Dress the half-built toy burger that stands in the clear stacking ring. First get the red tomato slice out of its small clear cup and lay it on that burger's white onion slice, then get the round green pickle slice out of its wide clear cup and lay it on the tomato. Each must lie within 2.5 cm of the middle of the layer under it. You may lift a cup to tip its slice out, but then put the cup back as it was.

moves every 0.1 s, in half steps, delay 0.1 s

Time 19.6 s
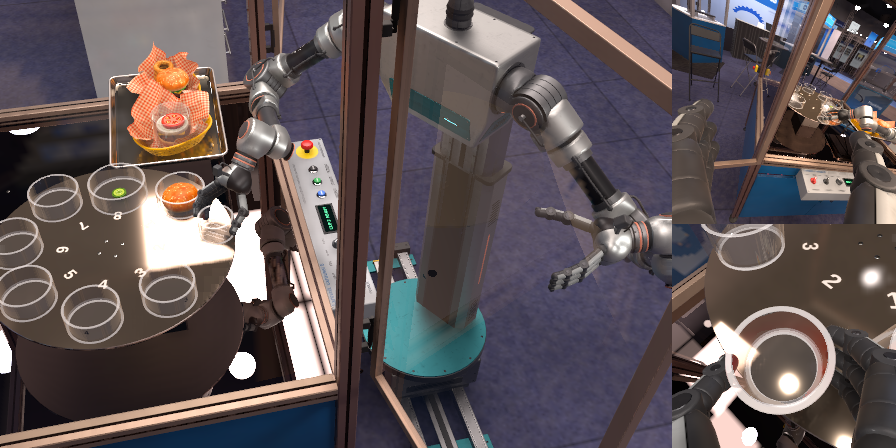C544 R431843603459567439417500556086t500445645i523546647m500549646r477547647e455820722 L607767510401514497493472596126t500576645i523426647m500426647r477426647e676818570

Rt500498500i500502500m500502500r500502500
Rt500498500i500503500m500503500r500503500
Rt500495500i500508500m500505500r500507500
Rt500491500i500513500m500510500r500512500
Rt500494500
Rt500497500
Rt500501500
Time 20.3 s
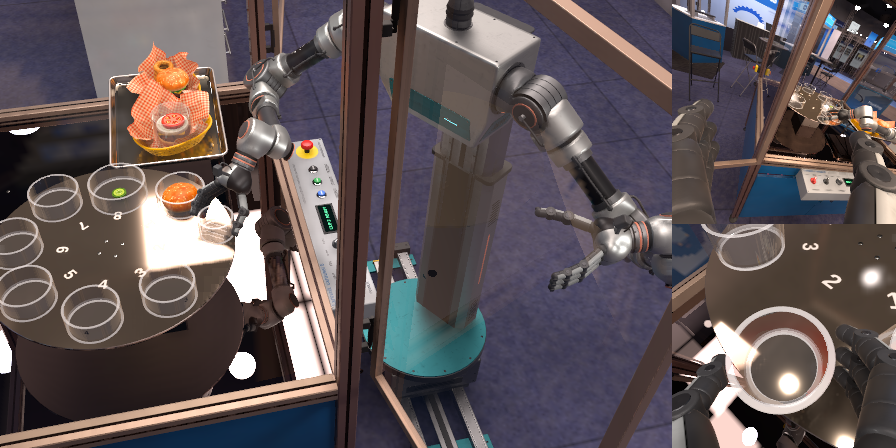C544 R431843603459567439417500556105t500436645i523559647m500559647r477558647e455820722 L607767510401514497493472596126t500576645i523426647m500426647r477426647e676818570

hold
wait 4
R501492502
R503480505
R506462511
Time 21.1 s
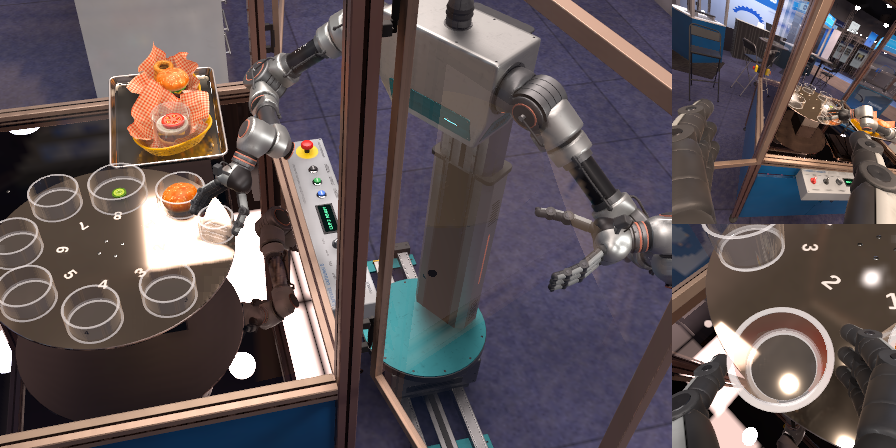C544 R431842603459567439417500556105t500438645i523561647m500561647r477560647e455820722 L607767510401514497493472596126t500576645i523426647m500426647r477426647e676818570

R509448516e482478510
R510438518e480472509
R504438520t500504500i500498500m500497500r500498500e481472510
R489448522499500498500t500509500i500492500m500491500r500492500e483470518
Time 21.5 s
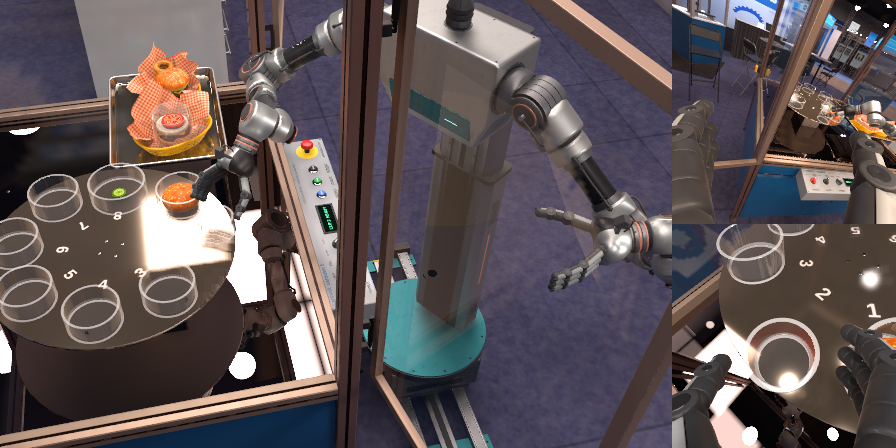C544 R433830607459567438417500556105t500438645i523561647m500561647r477560647e452816724 L607767510401514497493472596126t500576645i523426647m500426647r477426647e676818570

R471464527500500496500t500512500i500489500m500488500r500488500
R451482531500500496500i500489500m500488500r500488500
R437496534499500494500t500507500i500489500m500488500r500488500
R428502535499502494500i500489500m500488500r500488500
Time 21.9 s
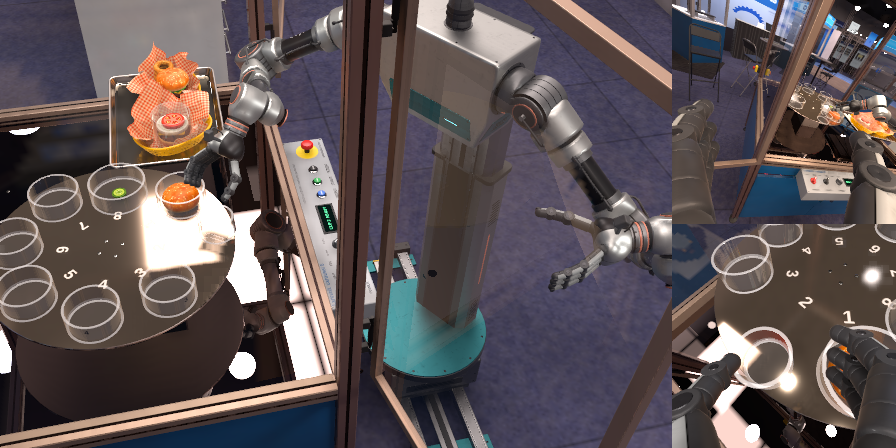C544 R425824613460568438417503556083t500448645i523550647m500548647r477549647e449809729 L608767510401514497493472596126t500576645i523426647m500426647r477426647e676818570

R426502536501502493500t500505500i500488500m500488500r500488500
R428504535501500493500t500507500i500488500m500488500r500488500e492462536
R428504535499500494500t500509500i500488500m500488500r500488500e493464533
R427504537499502494500t500510500i500488500m500488500r500488500e495470528
